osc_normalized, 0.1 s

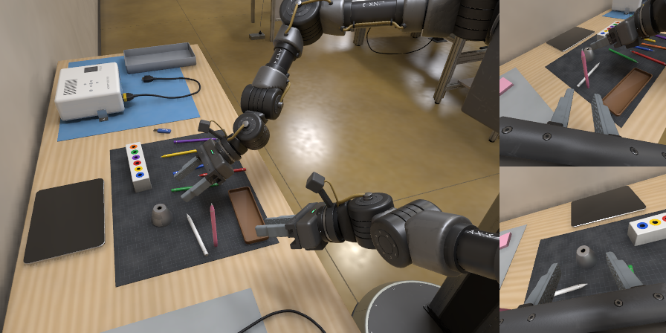R 721 -369 91, 85 0 -52, -3 -100 -5, 72. L 607 -143 133, 62 -62 -47, -78 -53 -33, 30. Camera 816 269 674, -30 -71 -64, -92 39 0

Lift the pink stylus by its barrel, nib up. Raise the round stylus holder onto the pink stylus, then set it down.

[0.020, 0.002, -0.040, -0.016, -0.003, 0.018, -0.31, 0.041, -0.060, -0.058, -0.155, 0.033, 0.053, 0.46]
